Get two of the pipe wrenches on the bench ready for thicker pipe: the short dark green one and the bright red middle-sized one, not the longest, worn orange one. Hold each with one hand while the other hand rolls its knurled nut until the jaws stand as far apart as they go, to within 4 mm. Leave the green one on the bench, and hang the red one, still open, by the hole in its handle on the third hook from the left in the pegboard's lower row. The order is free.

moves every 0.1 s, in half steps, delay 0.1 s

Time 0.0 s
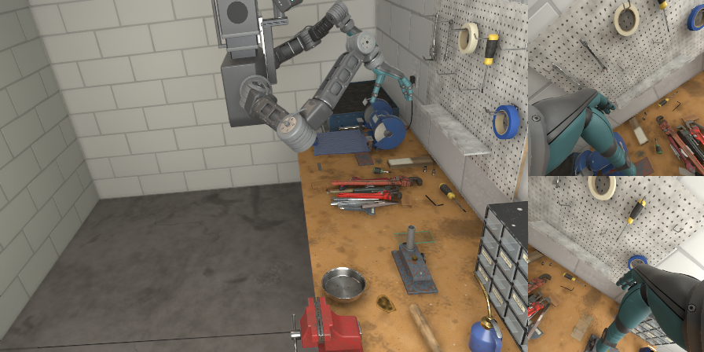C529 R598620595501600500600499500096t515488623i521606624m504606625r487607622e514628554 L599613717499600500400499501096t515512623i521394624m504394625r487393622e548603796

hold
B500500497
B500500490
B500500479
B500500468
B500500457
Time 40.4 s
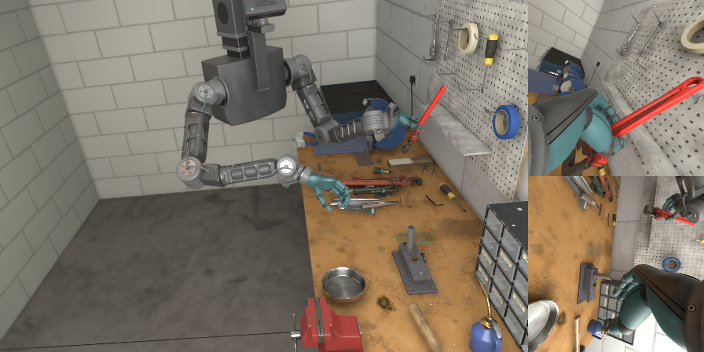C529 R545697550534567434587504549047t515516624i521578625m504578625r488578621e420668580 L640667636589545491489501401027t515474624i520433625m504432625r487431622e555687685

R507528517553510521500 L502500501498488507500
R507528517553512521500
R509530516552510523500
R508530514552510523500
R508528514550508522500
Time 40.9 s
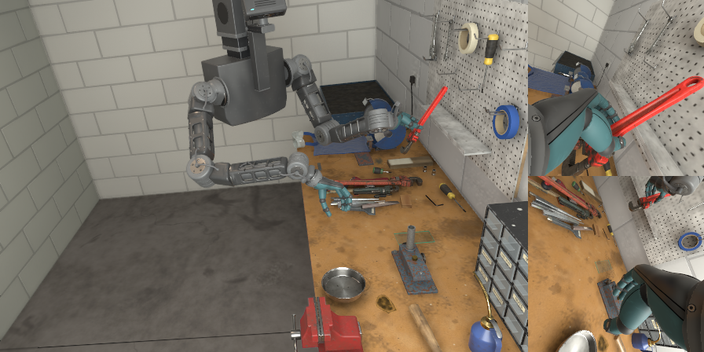C529 R545706556513596474591499542047t515516624i521578625m504578625r488578621e431666579 L640668636588548495494500400027t515474624i520433625m504432625r487431622e555686682

R506528515548508522500
R506524513538506518500
R507518509528504513500 Lt507456478i500522492
R503510503517502508500
L500494500498500501500
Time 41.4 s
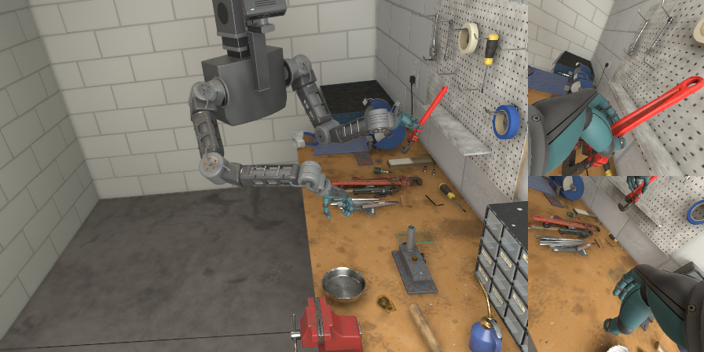C529 R546711559501600499592500539047t515516624i521578625m504578625r488578621e441666580 L640668637588548495494500400027t515474624i520433625m504432625r487431622e555686682

hold
hold
hold
R502500499
R504500499 L502494501
hold
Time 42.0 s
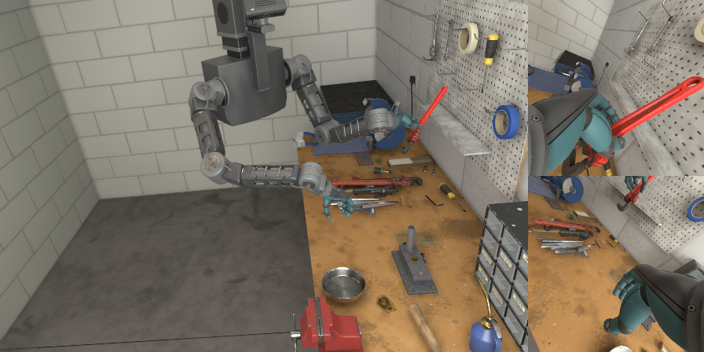C529 R546711559500600500592500539047t515516624i521578625m504578625r488578621e442666580 L640668637588548495494499400027t515474624i520433625m504432625r487431622e555686682

hold
hold
L505484496501500502500
L511472495
L519458495499500504500
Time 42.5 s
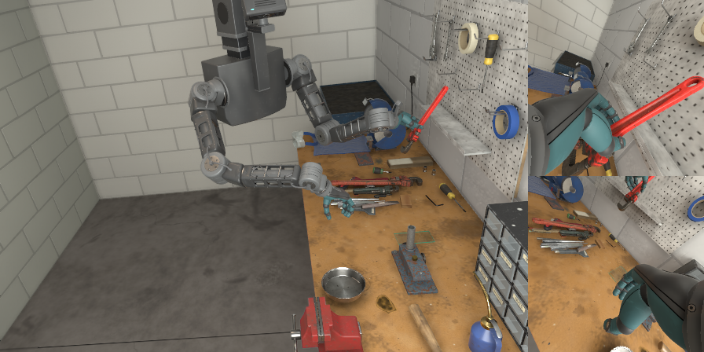C529 R546711559500600500592500539047t515516624i521578625m504578625r488578621e442665580 L641666636587549495494500400027t515474624i520433625m504432625r487431622e556685681

L521456494499500504500
L523454494500500506500
L523460494
L522474496499500502500
L520490499
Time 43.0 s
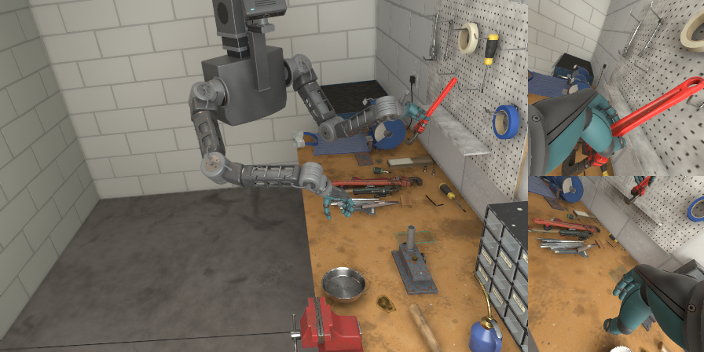C529 R546711559500600500592500539047t515516624i521578625m504578625r488578621e442665580 L647658635585552495494499400027t515474624i520433625m504432625r487431622e560680676

L518498499
L515500500
L508498500t506457478
hold
hold
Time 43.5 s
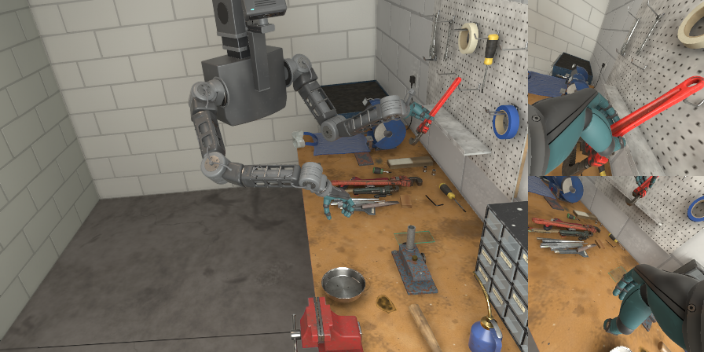C529 R546711559500600500592500539047t515516624i521578625m504578625r488578621e442665580 L650659635585552495494499400027t514474623i520433625m504432625r487431622e561679676

L501496498
L503502497
L505508496
L508510498
L510512497
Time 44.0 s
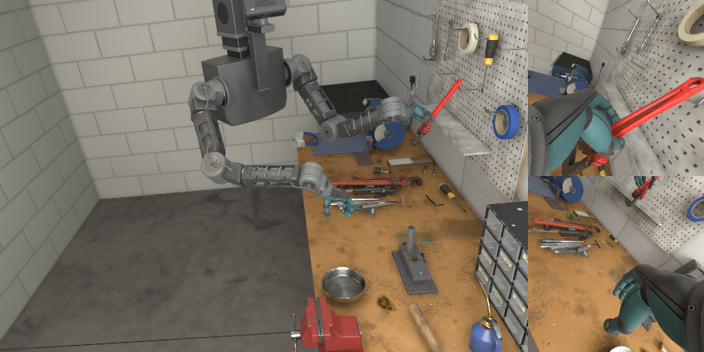C529 R546711559500600500592500539047t515516624i521578625m504578625r488578621e442665580 L651661635585552494494499400027t514474623i520433625m504432625r487431622e561679676

L510512499
L510510499501500498500
L510510499501500496500e506504513
L510510499500502494500
L511510501500500494500
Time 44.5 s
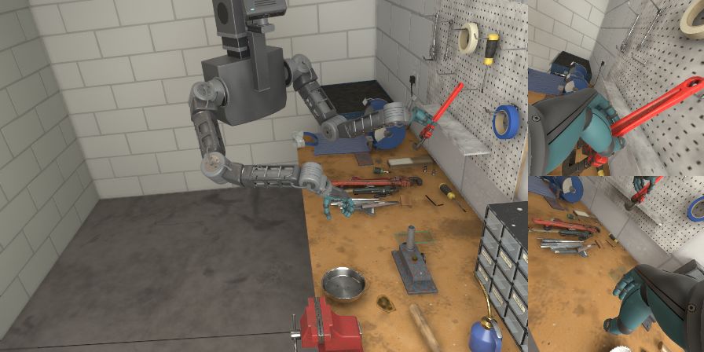C529 R546711559500600500592500539047t515516624i521578625m504578625r488578621e442665580 L654666635587550494494499400027t514474623i520433625m504432625r487431622e562680678

L515510500500500492500
L516508500500500492500
L518508499499502490500
L518508499499500488500
L524510497500500485500
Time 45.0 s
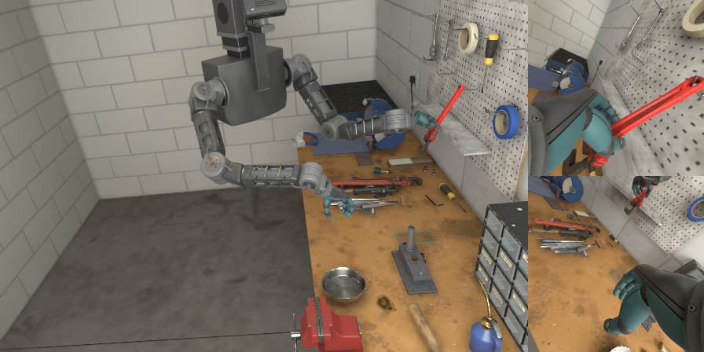C529 R546711559500600500592500539047t515516624i521578625m504578625r488578621e442665580 L657669635590543494494499400027t514474623i520433625m504432625r487431622e563681680

L529510498502500483500
L535510501500500479500
L537510500500500477500
L535510499500500479500
L529506498500502484500
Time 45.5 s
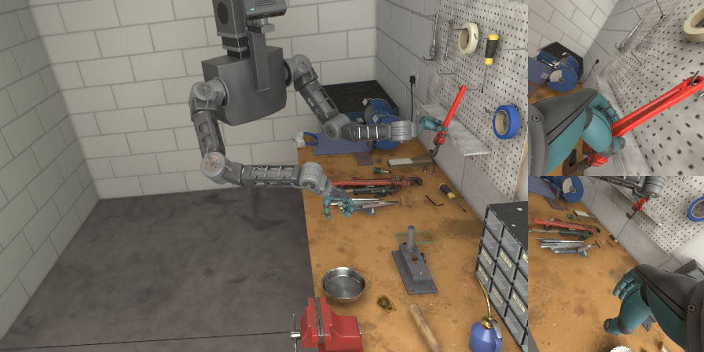C529 R546711559500600500592500539047t515516624i521578625m504578625r488578621e442665580 L666673635596526495494501400027t514474623i520433625m504432625r487431622e566680681

L516500500499502490500
L506496500
Lt507457479m500513495
hold
L502494499
L502496499
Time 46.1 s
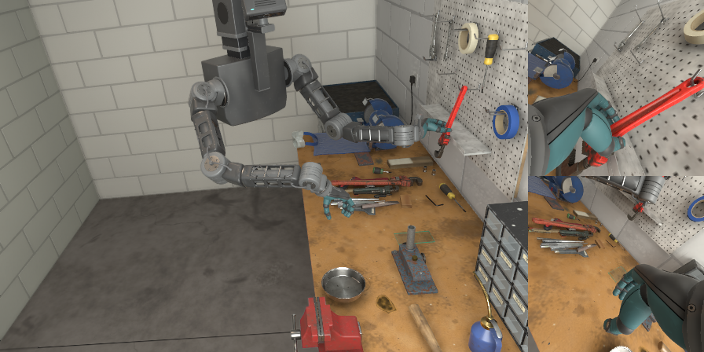C529 R546711559500600500592500539047t515516624i521578625m504578625r488578621e442665580 L668673635597523494494501400027t514474623i520433625m503432625r487431622e567680682

L502498499
L502502499
L502502499
L502504499
L502506499
L502510499
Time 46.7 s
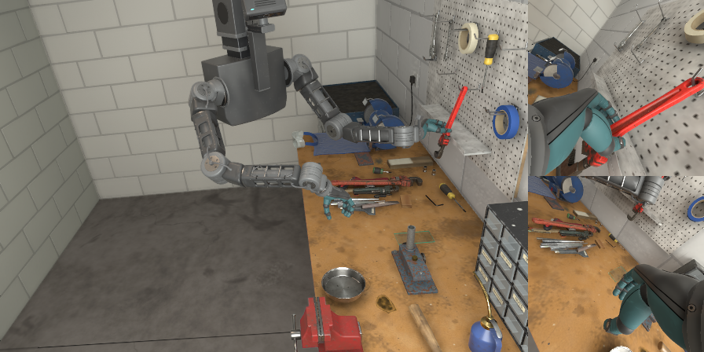C529 R546711559500600500592500539047t515516624i521578625m504578625r488578621e442665580 L668674634597523494494501400027t515474623i520433625m503432625r487431622e566680682

L500494500
hold
L502494501
hold
hold
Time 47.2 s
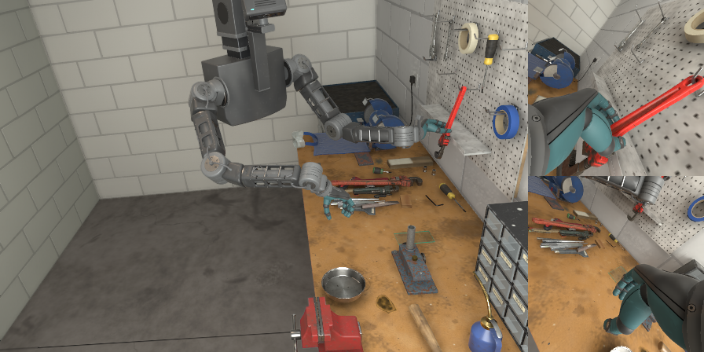C529 R546711559500600500592500539047t515516624i521578625m504578625r488578621e442665580 L668674635597523494494501400027t515474623i520433625m503432625r487431622e566680682

hold
L504498499t503473491i500514496m501508497r500505499
Lt500495499i500502499m500502499r500501500
Lt500502500i500498500m500498500r500498500
Lt501503500i500496500m500496500r500496500
L502500499500498500500t501508500i500493500m500492500r500493500
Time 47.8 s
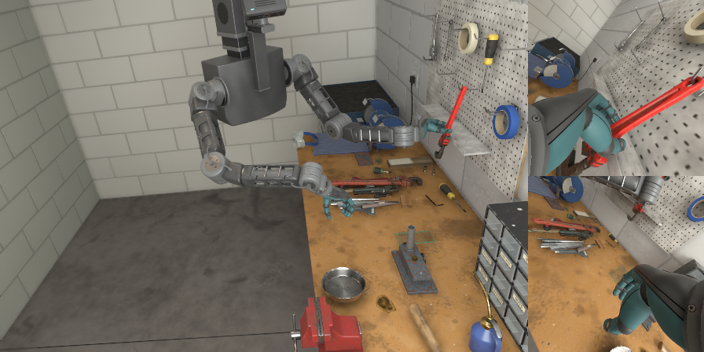C529 R546711559500600500592500539047t515516624i521578625m504578625r488578621e442665580 L668673634597523494494501400033t515477624i520429625m503428625r487428622e567680682

Lt501516500i500484500m500485500r500486500
Lt500512500i501489500m501489500r500489500
Lm501494500
Lt500501501
hold
hold
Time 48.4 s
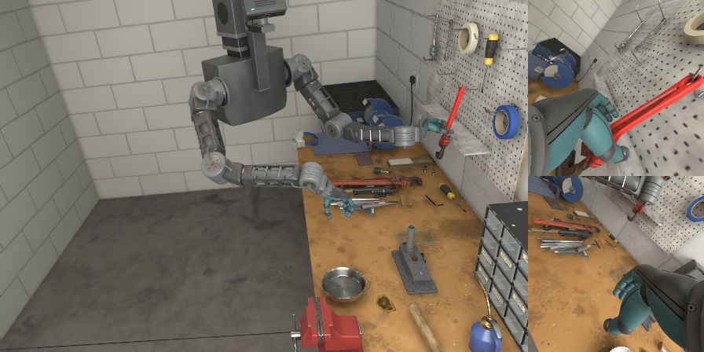C529 R546711559500600500592500539047t515516624i521578625m504578625r488578621e442665580 L668674634597523495494501400058t515490625i521417625m504416625r487416622e567679681

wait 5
L498500501
L492498500
L484496500
L471492502
L457490502
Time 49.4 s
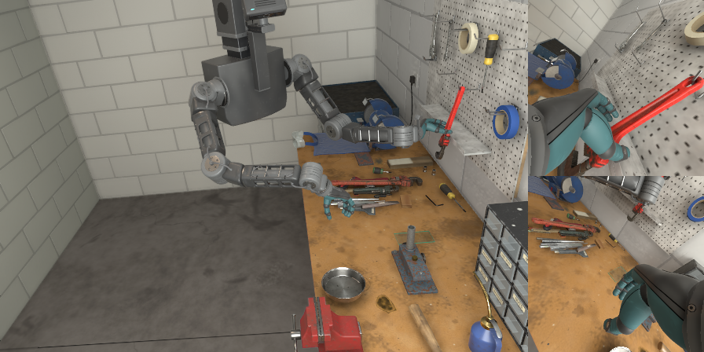C529 R546711559500600500592500539047t515516624i521578625m504578625r488578621e442665580 L664673635597523495494501400058t515490625i521417625m504416625r487416622e565681682

L440488502
L424484502
L405480501e456530521
L395476496499502498500e456530521
L407464486498508492500
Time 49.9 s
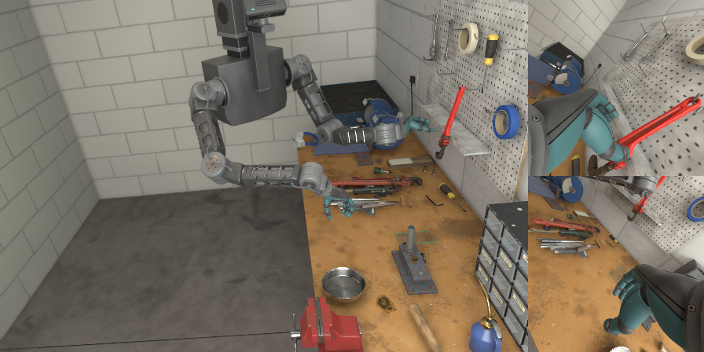C529 R546711559500600500592500539047t515516624i521578625m504578625r488578621e442665580 L642668635597523493493501400058t515490625i521417625m504416625r487416622e555688686

L436450470498516484500
L474430451497526476500
L503418435497534468500e531490506
L515410425496540464500e570476520
L514408422498544461500e581470523
